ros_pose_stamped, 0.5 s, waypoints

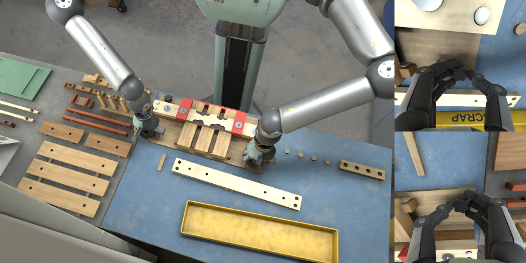R 469 -220 25, -1 1 -100, 0 -100 -1, 29, tips 0 -22 145, 23 15 145, 0 25 147, -23 16 145. L 471 193 28, 1 1 -100, 1 100 1, 29, tips 0 22 145, 23 -14 145, 0 -25 147, -23 -15 145. Base. Camera 898 126 1064, -42 -15 -90, -29 96 -3
right_pose: {position: {x: 0.4689, y: -0.2200, z: 0.0254}, orientation: {x: -1.000, y: 0.001, z: 0.005, w: 0.004}}
right_gripper: {position: 0.0294}
right_thumb: {thumb_x: 0.0000, thumb_y: -0.0221, thumb_z: 0.1451}
right_index: {index_x: 0.0230, index_y: 0.0155, index_z: 0.1455}
right_middle: {middle_x: 0.0000, middle_y: 0.0249, middle_z: 0.1472}
right_ring: {ring_x: -0.0230, ring_y: 0.0159, ring_z: 0.1451}
left_pose: {position: {x: 0.4715, y: 0.1932, z: 0.0282}, orientation: {x: 0.005, y: 1.000, z: 0.003, w: 0.004}}
left_gripper: {position: 0.0294}
left_thumb: {thumb_x: 0.0000, thumb_y: 0.0220, thumb_z: 0.1451}
left_index: {index_x: 0.0230, index_y: -0.0143, index_z: 0.1454}
left_middle: {middle_x: 0.0000, middle_y: -0.0250, middle_z: 0.1473}
left_ring: {ring_x: -0.0230, ring_y: -0.0152, ring_z: 0.1455}
base: {forward: 0.0000, left: 0.0000, turn_left: 0.000}

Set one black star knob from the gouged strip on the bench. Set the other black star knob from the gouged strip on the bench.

right_pose: {position: {x: 0.4688, y: -0.2199, z: 0.0254}, orientation: {x: -1.000, y: 0.001, z: 0.005, w: 0.004}}
right_gripper: {position: 0.0380}
right_thumb: {thumb_x: 0.0000, thumb_y: -0.0283, thumb_z: 0.1451}
right_index: {index_x: 0.0230, index_y: 0.0232, index_z: 0.1460}
right_middle: {middle_x: 0.0000, middle_y: 0.0302, middle_z: 0.1472}
right_ring: {ring_x: -0.0230, ring_y: 0.0228, ring_z: 0.1456}
left_pose: {position: {x: 0.4713, y: 0.1932, z: 0.0281}, orientation: {x: 0.005, y: 1.000, z: 0.004, w: 0.003}}
left_gripper: {position: 0.0382}
left_thumb: {thumb_x: 0.0000, thumb_y: 0.0281, thumb_z: 0.1452}
left_index: {index_x: 0.0230, index_y: -0.0229, index_z: 0.1460}
left_middle: {middle_x: 0.0000, middle_y: -0.0309, middle_z: 0.1474}
left_ring: {ring_x: -0.0230, ring_y: -0.0234, ring_z: 0.1460}
base: {forward: 0.0001, left: 0.0000, turn_left: 0.000}
